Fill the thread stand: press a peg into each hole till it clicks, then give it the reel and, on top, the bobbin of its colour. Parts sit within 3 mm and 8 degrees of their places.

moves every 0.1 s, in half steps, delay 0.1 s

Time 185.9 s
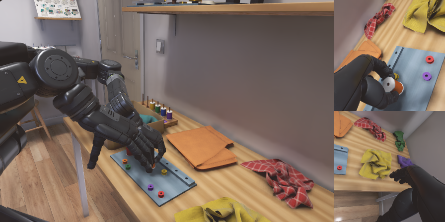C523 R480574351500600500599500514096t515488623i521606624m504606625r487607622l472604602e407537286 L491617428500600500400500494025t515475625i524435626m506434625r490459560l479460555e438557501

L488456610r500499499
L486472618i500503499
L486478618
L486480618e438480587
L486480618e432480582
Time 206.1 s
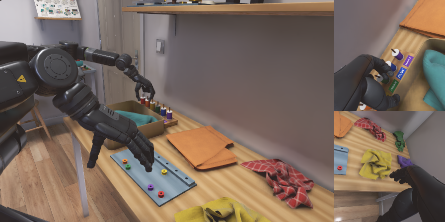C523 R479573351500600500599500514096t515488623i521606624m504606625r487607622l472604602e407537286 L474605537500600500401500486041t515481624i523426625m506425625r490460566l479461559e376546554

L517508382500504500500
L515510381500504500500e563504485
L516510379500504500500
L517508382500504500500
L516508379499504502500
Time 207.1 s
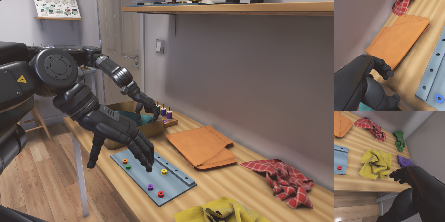C523 R480573351500600500599500514096t515488623i521606624m504606625r487607622l472604602e407537286 L482611478500600500400500493041t515481624i523426625m506425625r490460566l479461559e412551537

L516508383500504500500
L516508383500504500500e574514420
L514508382500504500500e570510413
L514510382501504498500e564512408
L514510382499504497500e557514404
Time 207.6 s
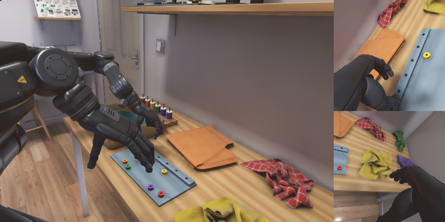C523 R480573351500600500599500514096t515488623i521606624m504606625r487607622l472604602e407537286 L487614448499600500400499496041t515481624i523426625m506425625r490460566l479461559e430555517

L514510382498504499500e550514400
L513510384500504500500e544512399
L513512384500504500500e537516395
L512522390e528520395
L512534399498504499500e517526402
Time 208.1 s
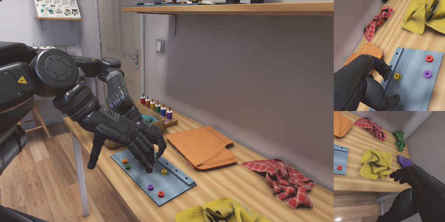C523 R480574351500600500599500514096t515488623i521606624m504606625r487607622l472604602e407537286 L491617419499600500400499500041t515481624i523426625m506425625r490460566l479461559e441559491

L508548427e506530423
L504554455
L502546480
L498536495
L499518502
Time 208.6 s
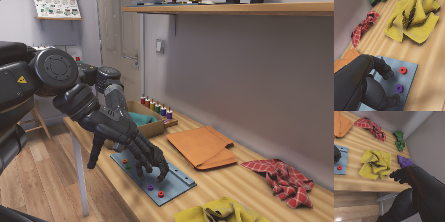C523 R480573351500600500599500514096t515488623i521606624m504606625r487607622l472604602e407536286 L493629405499600500400499501041t515481624i523426625m506425625r490460566l479461559e441565479

hold
hold
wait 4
L497498505
hold
hold
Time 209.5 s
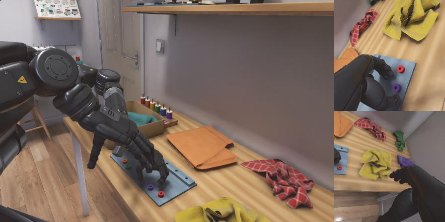C523 R480573351500600500599500514096t515488623i521606624m504606625r487607622l472604602e407536286 L493630405500600500400500501041t515481624i523426625m506425625r490460566l479461559e441566480

hold
L496510500t500498500i500503500m500503500
L496522498t500496500i500505500m500505500
L496524498i500505500
L497512501t500496500i500505500m500505500
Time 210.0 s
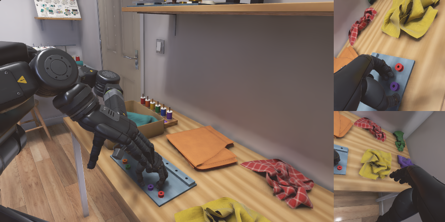C523 R480573351500600500599500514096t515488623i521606624m504606625r487607622l472604602e407537286 L492634405500600500400500501033t516478624i523430625m506429625r490460566l479461559e440568479

L497504501t499497500i500505500m500505500
Lt499497500i500505500m500505500
Lt500497500i500505500m500505500
Lt500496500i500505500m500505500
Li500505500m500505500
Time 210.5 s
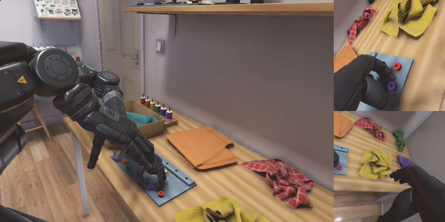C523 R480573351500600500599500514096t515488623i521606624m504606625r487607622l472604602e407536286 L492635405500600500400500501022t515474624i523437626m506437625r490460566l479461559e440569479

Lt500496500i500505500m500505500
Lt500496500i500505500m500505500
Lt500496500i500506500m500505500
L498490504t500499500i500503500m500501500
L497480505t500495499i500502499m500502499r500500499
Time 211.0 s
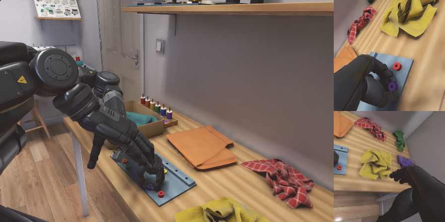C523 R480573351500600500599500514096t515488623i521606624m504606625r487607622l472604602e407536286 L492634405500600500400500501014t515472625i524443626m506442626r490460566l479461559e440568479

L501466519t501493498m500502498r500500497l500500497
L504458539t501491498i499503499m500504498e505470537
L507456570i499504499r500500497e501466564
L509462596r500500497l500500498e492470585
L512468611500502500500m500505499l500499498e482476595
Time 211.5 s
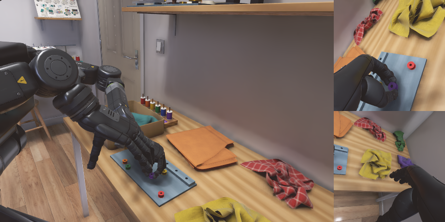C523 R480574351500600500599500514096t515488623i521606624m504606625r487607622l472604602e407537286 L494626417500600500400500501013t515470624i524443626m506441625r490460562l479460556e440562491

L513472617e475476596
L512478616r500499498l500499498e469478590
L512478616e464478585
L513476614e463476580
L513478614
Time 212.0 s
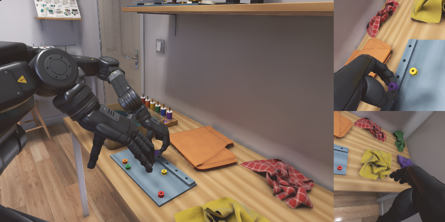C523 R480573351500600500599500515096t515488623i521606624m504606625r487607622l472604602e407537286 L497620445500600500400500502013t515471624i524443626m507442626r490459560l478459553e432557514

L512478616
L513476617
L511478618e453478561
L512478616500502500500e454476555
L512478616e452478551
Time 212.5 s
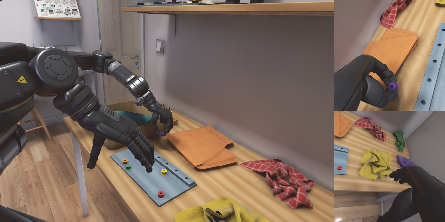C523 R480573351500600500599500514096t515488623i521606624m504606625r487607622l472604602e407537286 L501615474500600500400500503013t515471624i524443626m507442626r490459560l478459553e421552530

L512478616
L513476617
L513478614
L513476614
L512478616e469488524
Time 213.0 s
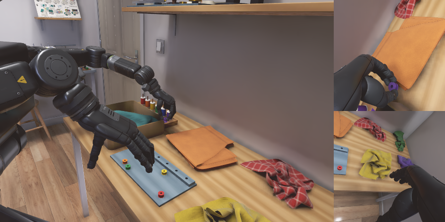C523 R480573351500600500599500514096t515488623i521606624m504606625r487607622l472604602e407537286 L504610502500600500400500503013t515471624i524443626m507442626r490459560l478459553e410549539

L512478616e477488517
L513478614
L513480610501502498500
L511486609
L509496592
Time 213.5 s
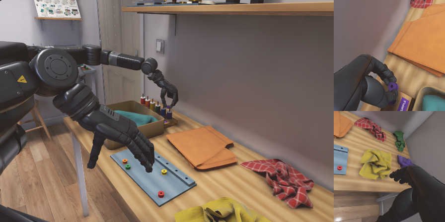C523 R480573351500600500599500514096t515488623i521606624m504606625r487607622l472604602e407537286 L507606530500600500400500504013t515471624i524443626m507442626r490459560l478459553e406548542

L506508572
L504518543
L501520523
L500512509
hold
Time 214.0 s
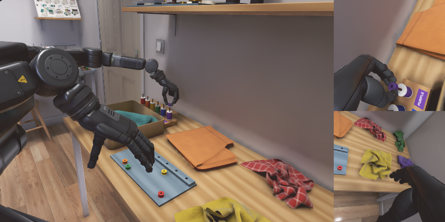C523 R480573351500600500599500514096t515488623i521606624m504606625r487607622l472604602e407537286 L509609541500600500400500504013t515471624i524443626m507442626r490459560l478459553e407551541

L498498499
hold
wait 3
L498498499t502493499m499505497r500499499
hold
hold
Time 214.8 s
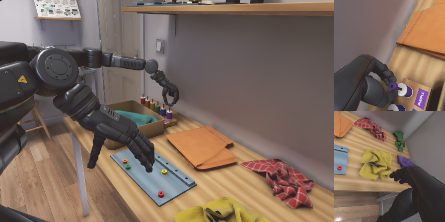C523 R480573351500600500599500514096t515488623i521606624m504606625r487607622l472604602e407537286 L509610541500600500400500504013t516471625i524443626m506442626r490458559l478459553e407551541

L497500496
L499506497
L498512499t499492498m500503499
L498518499
L498524499
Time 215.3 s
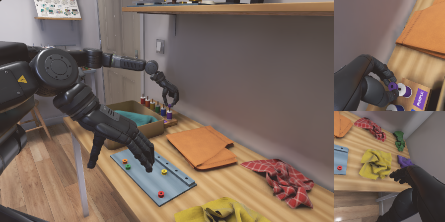C523 R480573351500600500599500514096t515488623i521606624m504606625r487607622l472604602e407537286 L509612540500600500400500504013t516471625i524443626m506443625r490458559l478459553e407552541

L498530499e506508497
L498526499
L498516499
L498506499
hold
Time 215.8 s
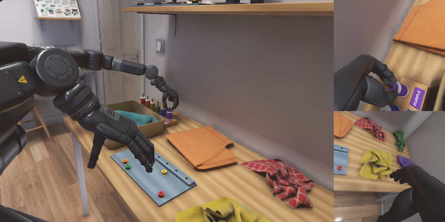C523 R480573351500600500599500514096t515488623i521606624m504606625r487607622l472604602e407537286 L509617540500600500400500504013t515471625i524443626m506442626r490458559l478459553e408554540

hold
L497500501500502500500t500496499i500502499m500502499
Lt500501500i500501500m500501500
L498498499500504500500i500499500m500499500
L500498500500504500500t500502500i500498500m500498500
